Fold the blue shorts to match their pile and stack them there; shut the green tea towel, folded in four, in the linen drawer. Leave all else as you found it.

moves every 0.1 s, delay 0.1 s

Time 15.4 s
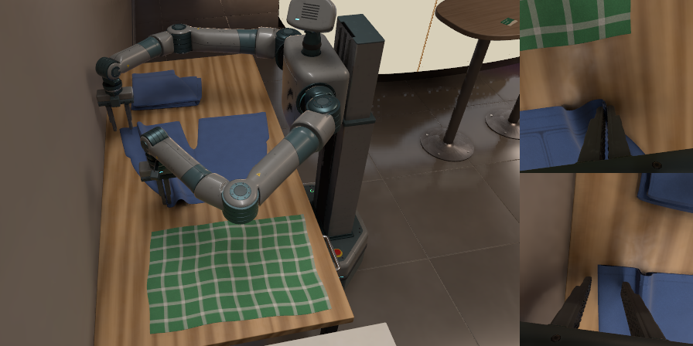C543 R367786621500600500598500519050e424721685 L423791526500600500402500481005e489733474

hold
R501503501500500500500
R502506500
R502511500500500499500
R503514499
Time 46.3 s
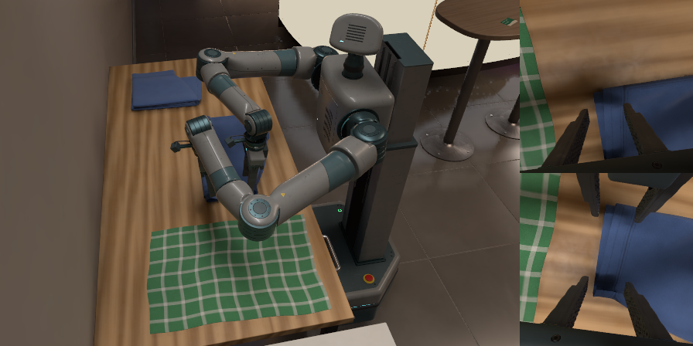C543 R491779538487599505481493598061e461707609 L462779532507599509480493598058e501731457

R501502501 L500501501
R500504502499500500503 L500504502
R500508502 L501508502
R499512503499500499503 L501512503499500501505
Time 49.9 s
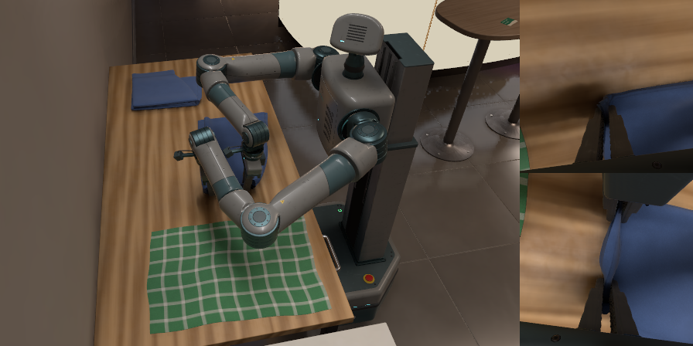C543 R489791544487598512482486597011e460714611 L460791538503599515481486597009e502740458

hold
hold
R501503502
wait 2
R501500503 L500501502
R501497504 L500497503499500500500
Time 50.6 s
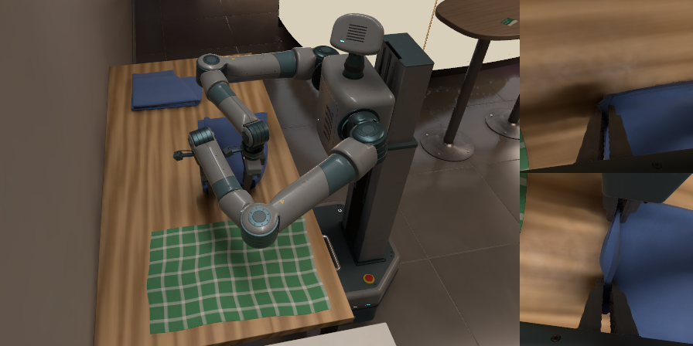C543 R489791544487598511482486597011e460714611 L460791538504599516481486597008e502740458

R500490506499500499500 L500490505498500500500
R500483507 L499484507
R500476508498500499500 L499477508498500499500
R500472509498500500500 L499472509497500499500
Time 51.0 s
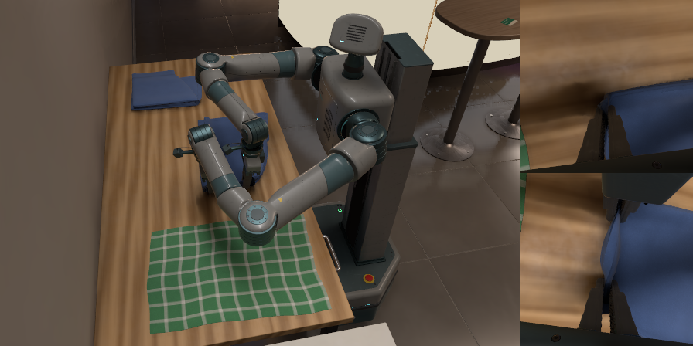C543 R489787546488599510482487597010e459711614 L460788540504599514481487597007e499737460

R499470510497500500500 L499469510
R499470511497500499500 L499470511497500500500
R499472512497500499500 L498471511497500500500e488478515
R499474512497500499500 L499473512496500499500e488470515
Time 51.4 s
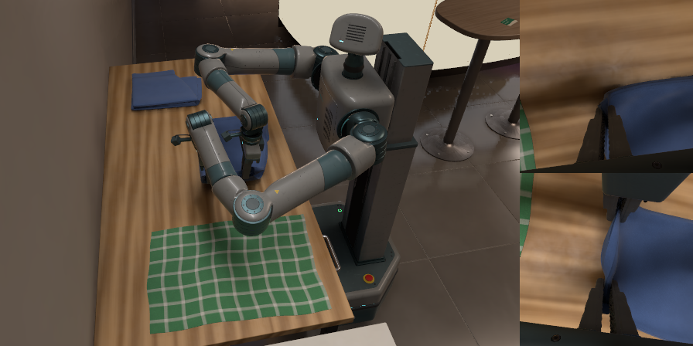C543 R488777549488599507482491598010e458706620 L459778543505599511480490598007e495730465

R498476513497499499500e500494514 L498475512496500499500e489465515
R498477514497499499500e498489524 L498477514496500499500e489467518
R497477517496500499500 L497477517496500499500e489466521
R498478520495500499500 L497477520495500499500e488464526
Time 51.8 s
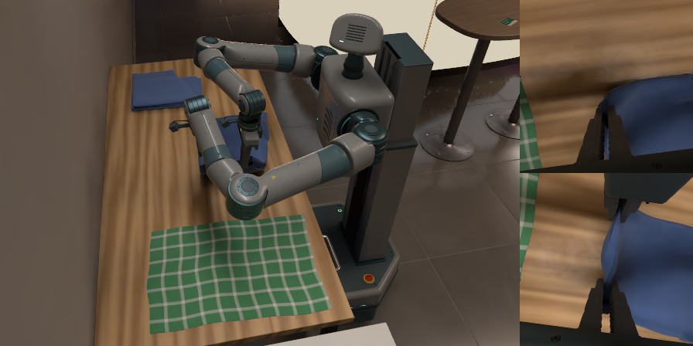C543 R488770552489599504481494598010e458703625 L459770546506600507480494598007e493721468

R497477522494500499500 L497477521494500499500e488468528
R497478523495500499500 L497477522494500499500e487473532
R496479522495500498500 L497479522494501499500e489473532
R496481521495500499500 L496480522495501500500e492468531
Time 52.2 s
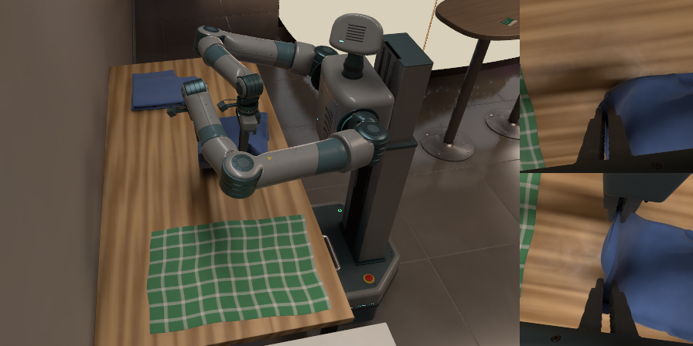C543 R486763559490599497481501598010e458699637 L457763553507600501480501598007e489710478

R497482519496500499500 L497482519495500500500e493472530
R498485517496499499500 L498484517496500500500e494480526
R499488512 L499488512497500500500e496485520
R499492509498500499500 L499492509498500500500e498488514
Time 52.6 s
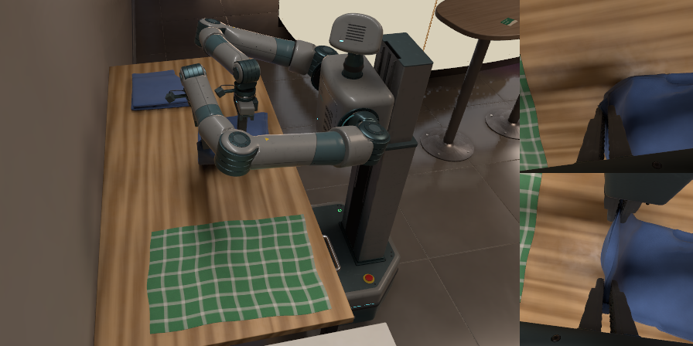C543 R485756566491599492481506598010e458697649 L456757560508600495481507598007e486700488

Le499492509
hold
hold
hold
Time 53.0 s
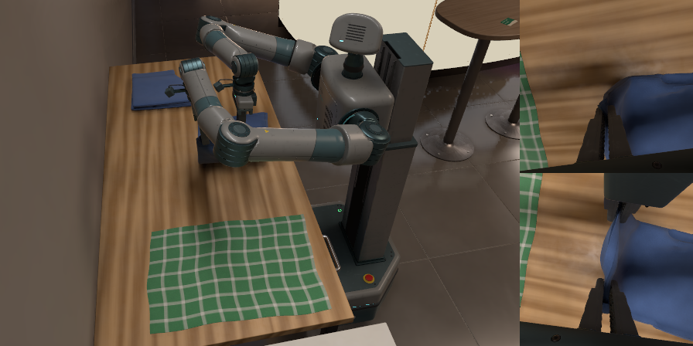C543 R484755568492599490481508598010e458697653 L456755563508599493481509598007e486696491

hold
hold
hold
L501499499
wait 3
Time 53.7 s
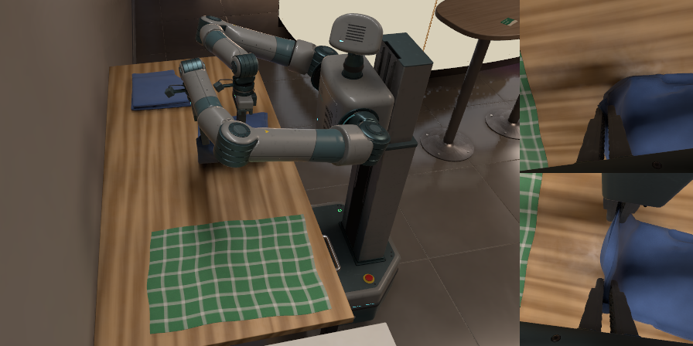C543 R484755568492599490481508598010e458697653 L456755562508599493481508598007e486696491

hold
B500498500
B500491500
B500480500
B500467500
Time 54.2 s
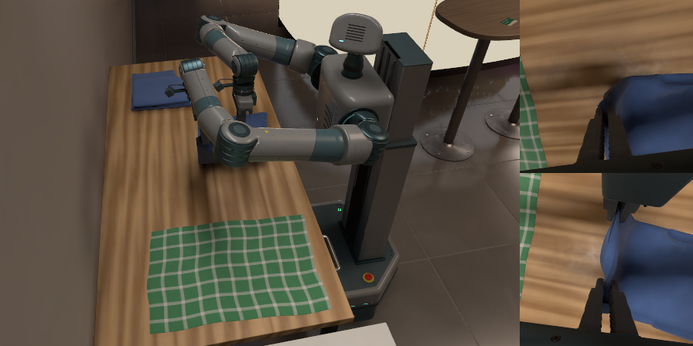C543 R484755570492599490481508598010e458697654 L455755564508599494481508598007e486696492

B500455500
B500445500
B500439500
B500436500
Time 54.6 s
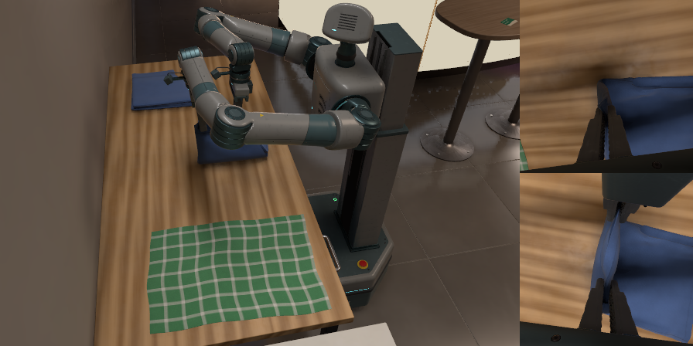C543 R480755594492599490481508598010e454697678 L451755588508599493481508598007e481696516

B500436500
B500438500
B500442499
B500450499
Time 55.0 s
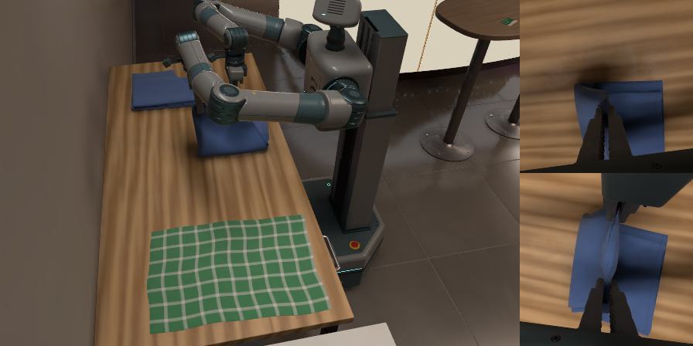C543 R475755617492599490481509598010e450697698 L446755611508599493481508598007e478696536

L501499499 B500460500
B500471500
B500484500
hold
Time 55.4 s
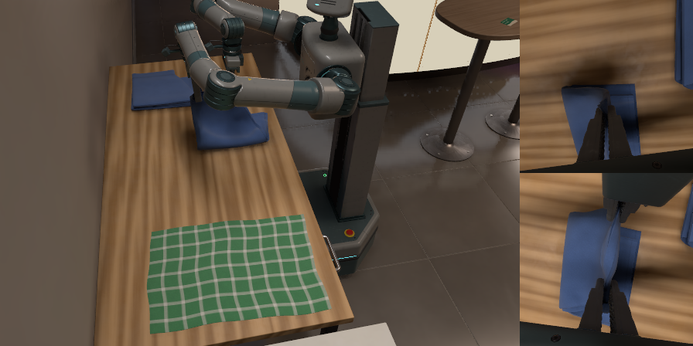C543 R472755633492599489481509598010e447697715 L443755627508599493481509598007e474696553

hold
hold
hold
hold
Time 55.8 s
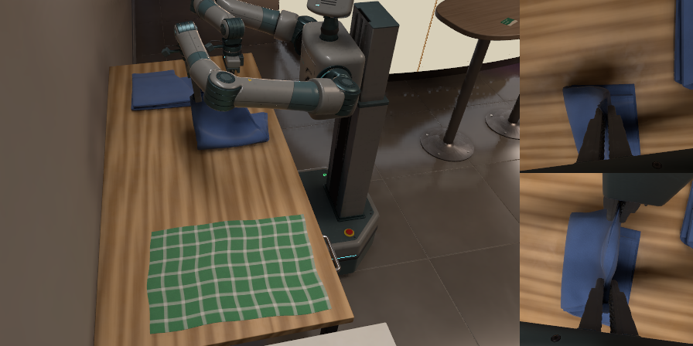C543 R472755632492599490481508598010e446697717 L444755626508599493481508598007e474696555

hold
hold
hold
R501501502499500500500 L501501502499500500500
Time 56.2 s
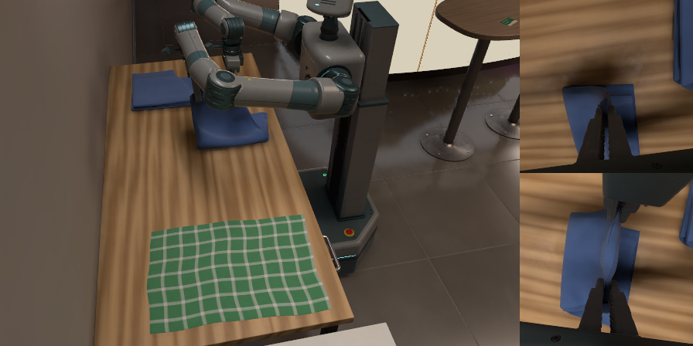C543 R472755632492599490481508598010e446697717 L443755627508599493481508598007e474696555

R500503505498500500500 L500503505497500500500
R500508509495500499500 L500507509495500499500
R499511513493499499500 L499511512493500498500e493496527
R499515516491499498500 L499515516491501498500e493490536
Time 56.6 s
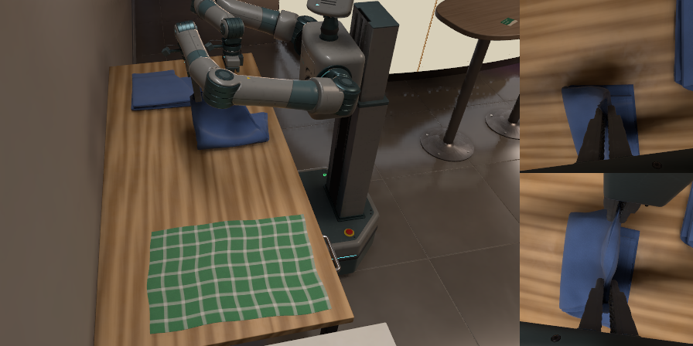C543 R472757635493599485481513597010e446701722 L443757629510599489481513597007e472696560

R498517518490499498500 L498516518489501498500e493492541
R498518519489499498500 L498517519489501499500e491499545
R498519519489499498500 L498518518489500498500e493499546
R498518517490499498500 L497519517490500499500e495496545
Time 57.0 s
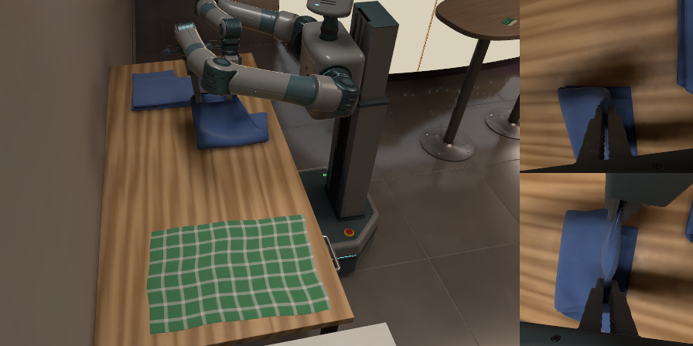C543 R471763640495596474480524595010e447709734 L442763634511597478482524595007e471694571

R499518515491499498500 L498518515490500499500e496499543
R499517513491500499500 L498516513491500499500e496506538
R499517511492500499500 L499516511492500499500e496511534
R499517511492500499500 L499517510493501499500e496513532
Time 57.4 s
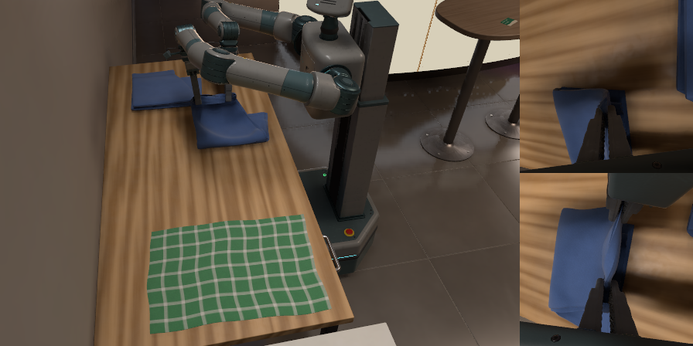C543 R470769646497593463480535591010e452719749 L441769640514593467482536592007e469694585

R499518510493499498500 L499518510493501499500
R499519510493499499500 L499519510492501499500
R499519510493500499500 L499519510492500499500
R499518510493500499500 L499518509493500499500
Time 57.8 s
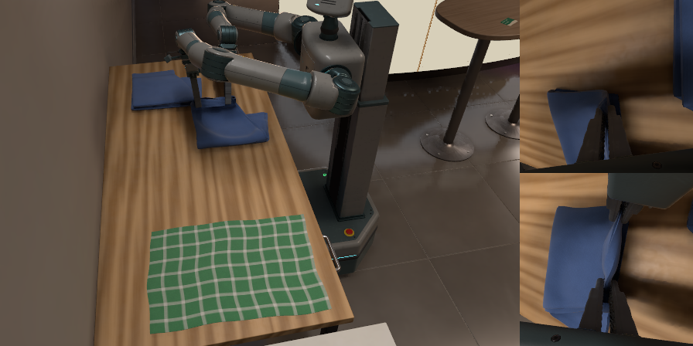C543 R469776649499589455480544588010e457728760 L440776644515590458484544588007e468698595

R500516509494500499500 L499516508494500499500
R500515507495499499500 L499514507494501499500
R500512506496500499500 L500512506495501499500
R500509504496500499500 L500509504
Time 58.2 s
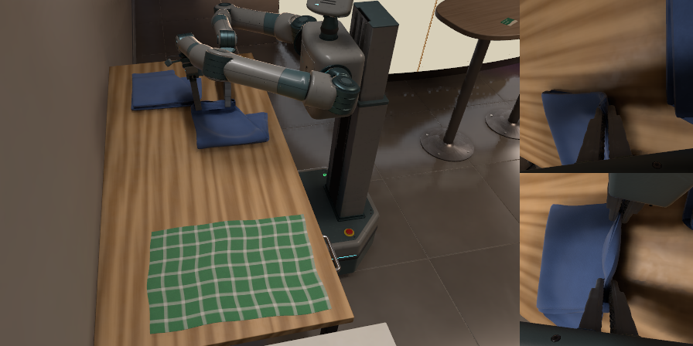C543 R469782653500586449480550584010e464735769 L440782647516586452485551585007e468704605

R501506503 L500506502498500500500
R501503501
L501501500
hold
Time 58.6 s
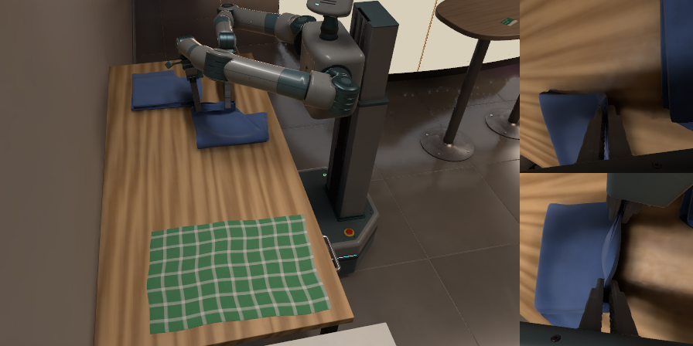C543 R468784654500584446481553583010e467738773 L439784648517585450485553584007e468707609

hold
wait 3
R501499498
hold
hold
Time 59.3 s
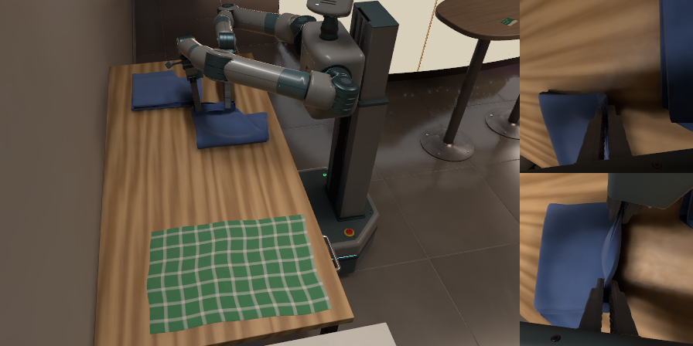C543 R468784654500584446481553583010e467738773 L440784648517585450485553584007e468707609

hold
R502499499
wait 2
R501499500500500500506 L501499500500500500505
R501499500500500500514 L501498500500500500514
R501498502500500500510 L501497502
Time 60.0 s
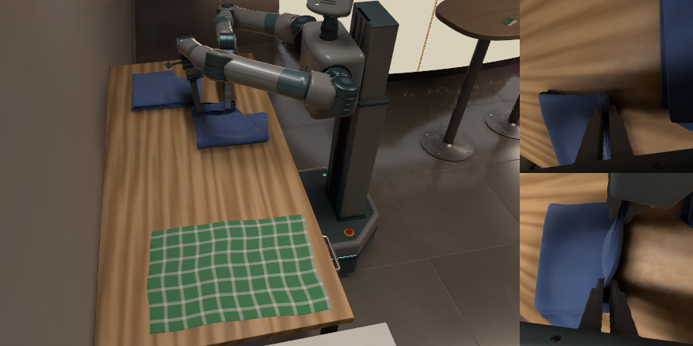C543 R469784653500584446481553583011e467738773 L439784648517585450485553584012e468707609

R500497503501500500506 L501497503501500500509
R500496504 L500496504
R500495504502500501507 L500496504501500501504
R500494506503500501500 L500494506502500501500
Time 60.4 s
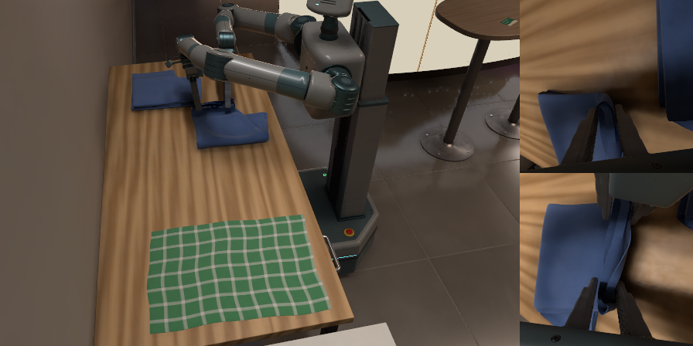C543 R468783655500585447481552583030e468738774 L439783649517585450485552584030e468707610

R500493508503500501500 L500493508503500501500
R499491511505500501500 L499491512505500501500e502495504
R498490514506500501504 L498489514506500501504e502495504
R497487515508500501500 L498487516508500502500e501493502
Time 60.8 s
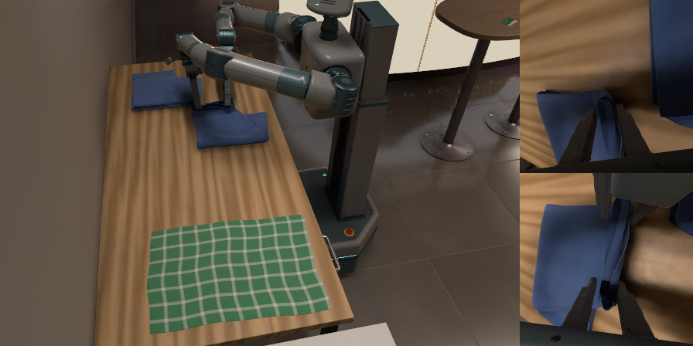C543 R468781657500586450480549585034e468735775 L439782652516587453485549586034e469706610

R497486515508501502500 L498486515509499502500e501492498
R498484513509501502500 L498485512509499502500
R500484510509500502506 L499484509509500502506
R501481504509500502500e487478484 L500480504509500502500
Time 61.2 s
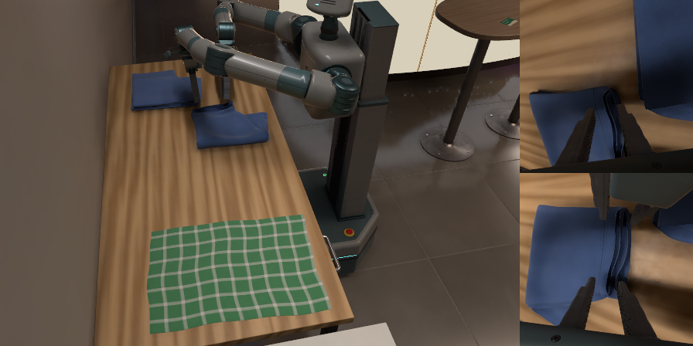C543 R467777663498591458480541589038e467730774 L438777657515591461483541590038e469702610

R502478498509500502503e484475479 L501478499509500502503
R502475492509501502500 L503474493509499502500
R503474488509501501503 L504474488509499502503
R504476485509500501500 L504476485509500501500
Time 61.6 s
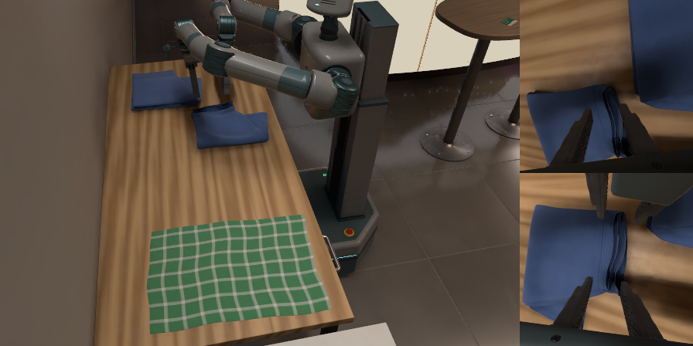C543 R467770663495594468480531593047e462721767 L437770658512595471482531593047e469697602

R505482483509500502503 L505482483508500501500
R506490481508500502500 L505489480508500501500
R509496478508501501500 L506495477507499502505e501496460
R513500474507500500500 L508500472507499502500e502499455
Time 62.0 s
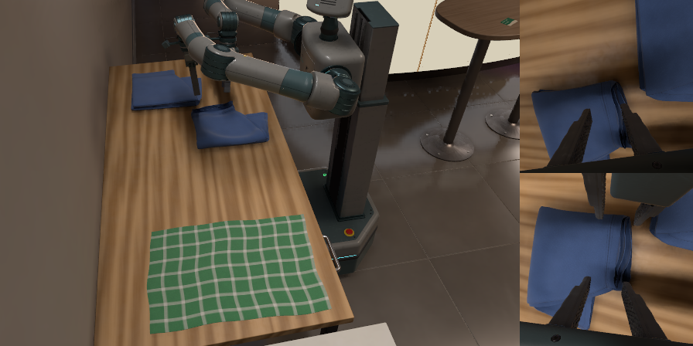C543 R468764657493597479480520596053e453711750 L439763652510598482482520596055e469693585

R516502469507500500505 L509502468507500502500e504500452
R520504465507500500500 L511504463507500502500e507503445
R523505461508500500500 L512504459507500502504e510504442
R526505459508500500500 L513505456507500503500e513506440
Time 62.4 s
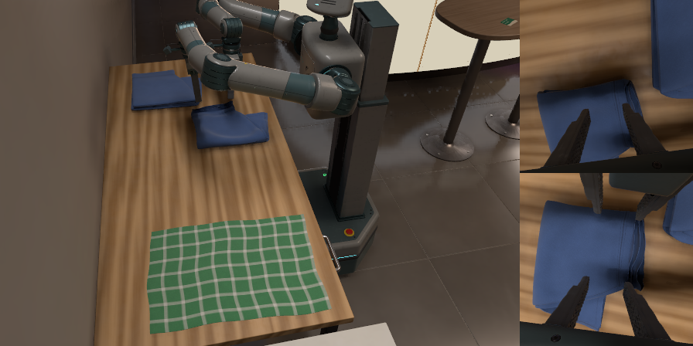C543 R473765647494599487480511597058e447707730 L441765641507599490481511597059e472693567

R528505457508500499503 L513505455507500503500e516508439
R529505457507500499500 L514505454507500503500e519509440
R529506457507500499500 L514505454506500502504e522510441
R529506459506500498500 L514506455505500502500e523511446
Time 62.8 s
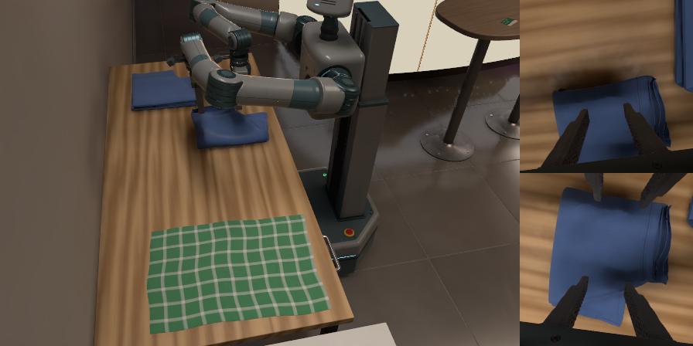C543 R481766634494600496480503598061e445703710 L445766627504600498481503598059e476694551

R528506460505500498503 L513506457505500502500e525512448
R526505463505500498500 L512506460504500503500
R524505466504500499500 L511505464504500503500
R522504471504500499500 L510504469503500502500
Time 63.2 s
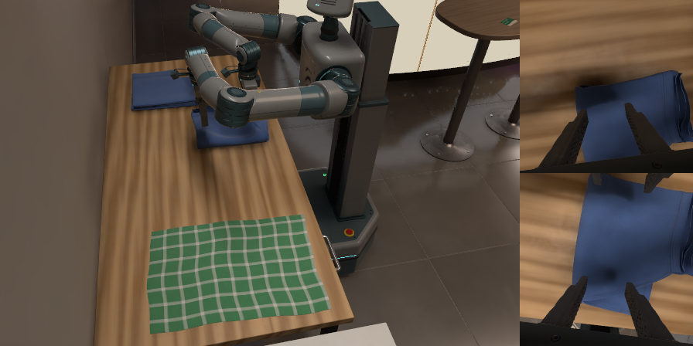C543 R490769620497600504480496598064e447702687 L449769612501600504481496598063e485698532

R518503476 L509503474503500501503
R513502483502500499500 L506502481
R509502489 L505501488
L503500495500500500500
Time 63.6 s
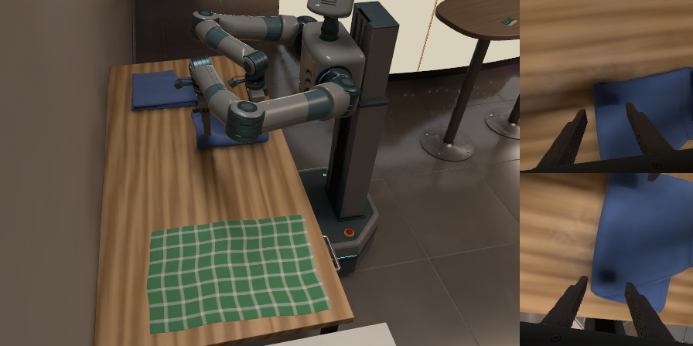C543 R497770609498600509480491598064e450702673 L452770601498600508481491598066e493701520

R503500499
hold
hold
hold
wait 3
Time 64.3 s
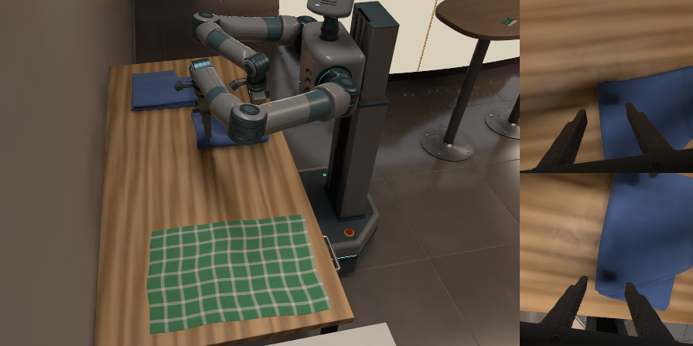C543 R498771608498600509480491598064e451703672 L453770600499600508481492598066e493701519

R500499503 L500499502
hold
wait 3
R501502501 L501501501
R501505501 L501504501501500501497
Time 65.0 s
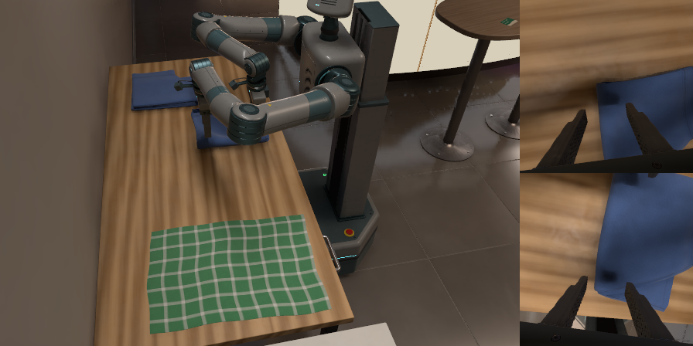C543 R498771609498600509480491598064e450703672 L452770600499600508481492598066e493701520

R501509500501500500500 L501509502
R501513499501500500497 L501513501
R501518498502500501500 L501517501501500500500e500509497
R501521498 L501520501502500500497
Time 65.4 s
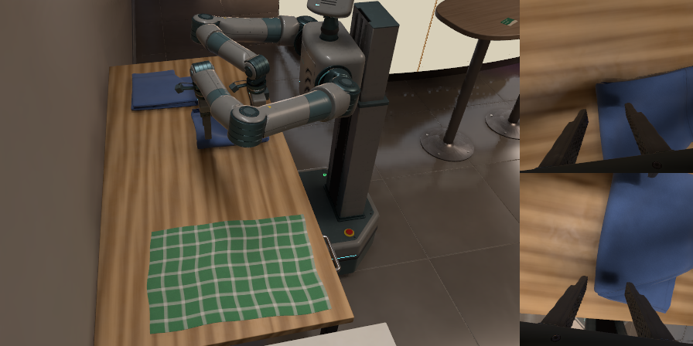C543 R498773609498600510480490598062e450705671 L453773600498600509481490598063e493703519

R501522499 L502523501
R501523498501500500500 L502523501502500501500
R501522499502500500500 L501522501
R502521499 L501521501502500501500
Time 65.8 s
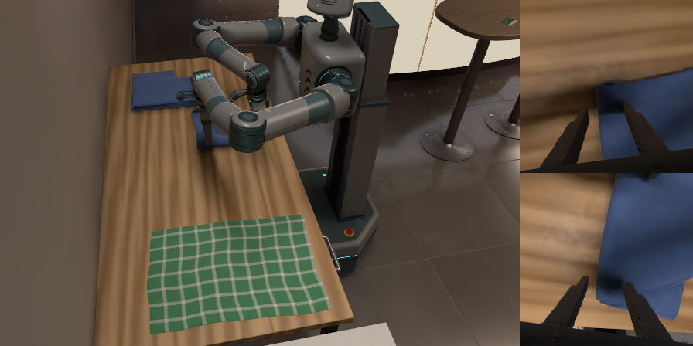C543 R498781608498599511480488597061e450709669 L453781600498599511481489597060e493708518

R502518499501500501497 L501518501
R501515500501500501500 L501515501
R500511500e501503497 L501511502501500500500
R500508501e500503499 L501508501
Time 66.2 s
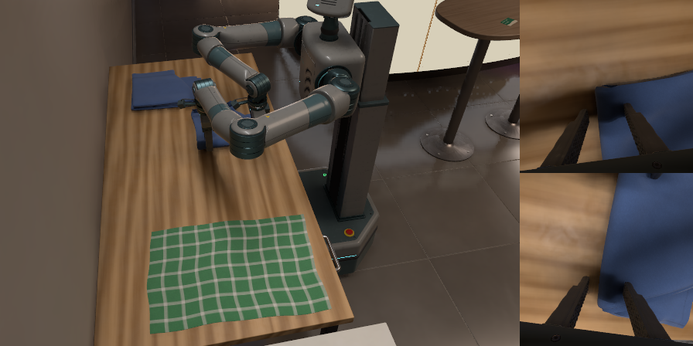C543 R498789607497599514480486597058e451714666 L453788600497599513481486597060e493713517

R501506501 L501506501
R501505501500500500500 L501505501
R501505501 L500504501
R501503501501500500500 L500503501500500501497
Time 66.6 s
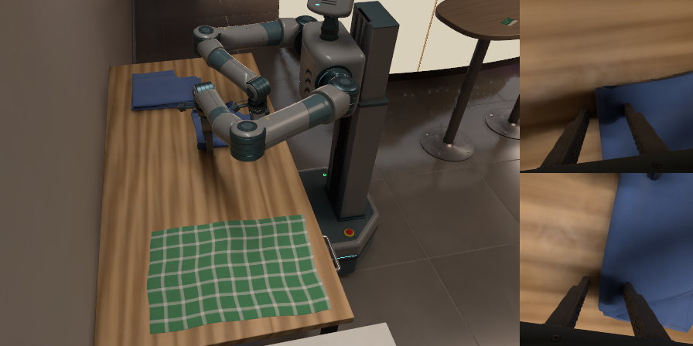C543 R498791607497599514480486597057e451714666 L453790600497599514481486597060e493714516

L500503501501500500500
R501503502501500500495 L500503502501500500494
R500504502502500500500 L500503502502500500500
R500503504502500500494 L500503503502500501494
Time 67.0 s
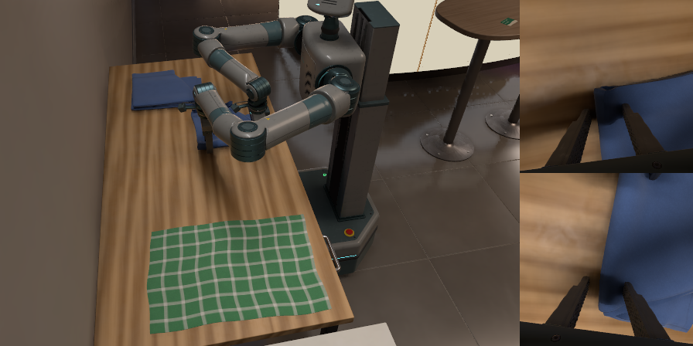C543 R498791607497599515480485597052e451714665 L453791600497599515481485597053e494715516

R500503504503500500500 L500502504
R500503505503500501493 L500502504502500500494
R500503506 L500502505502500500500
R500503506503500501491 L500502505503500500490
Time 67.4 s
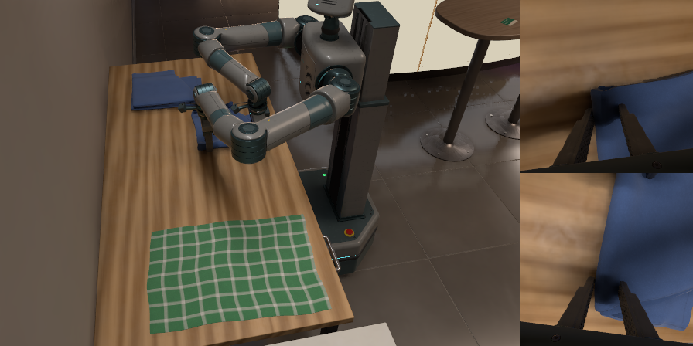C543 R498791607497599517480483597041e451714665 L453791601496599517481483597042e494715515

R499503507503500501494 L500502505503499501490
R499502506503500500493 L500502504502499501494
R500502505502500500490 L500501504502500501500
R500502505502500500490 L500501504502500500490
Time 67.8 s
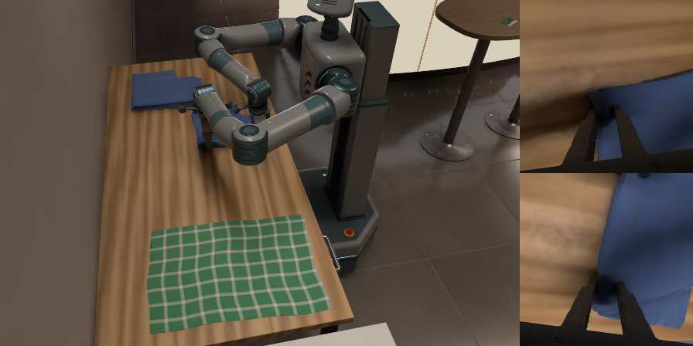C543 R498791609496598520481479596026e452714664 L452791602495598520481479596028e495717514

R500501505502500501490 L500501504
R500502505502500501491 L500502504502500500490
R500502505502501500500 L500502504
R500503505502501500493 L500504504502500501494
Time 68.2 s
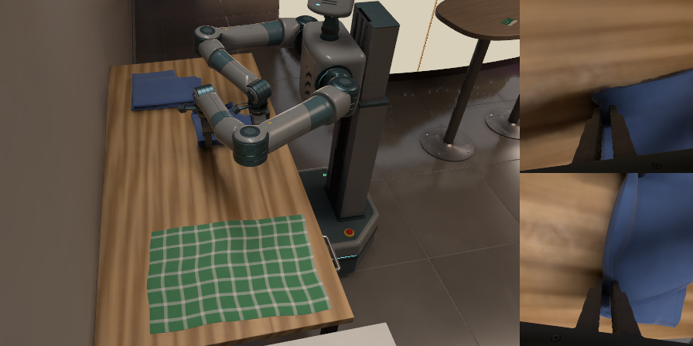C543 R498790610495597522481477595013e452713663 L452790603495597523481477595013e495717514

R499502505502500500500 L500503504
R500504505502500500495 L500504504501500500495
R500505504502500500495 L500504503501500500495
R500506503 L499505503
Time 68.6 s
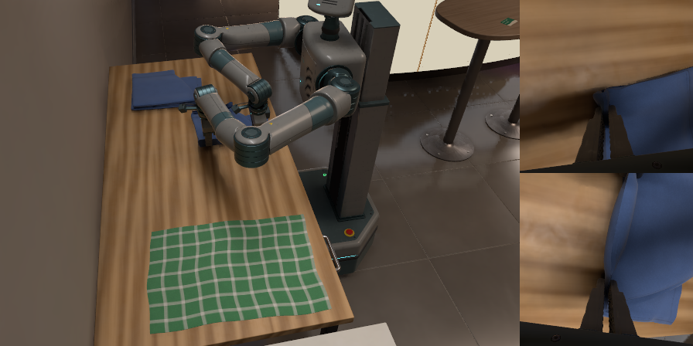C543 R497789611494597524481475595008e453712663 L452789604495597525481475595009e496717513

R500506503
hold
hold
R500504503 L500503502
R500501504 L500500503
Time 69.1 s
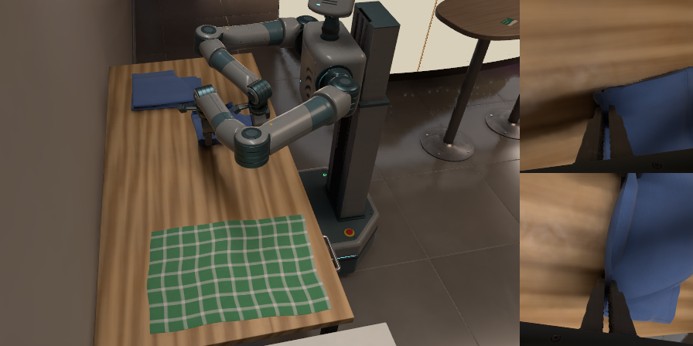C543 R497789611494597526481474595007e453712662 L452789604495596526481474595009e496718513

R500496505 L500495503e498494503
R500490505 L500489504
R500484506 L500483505500500500500
R501478506501500500500 L500479506
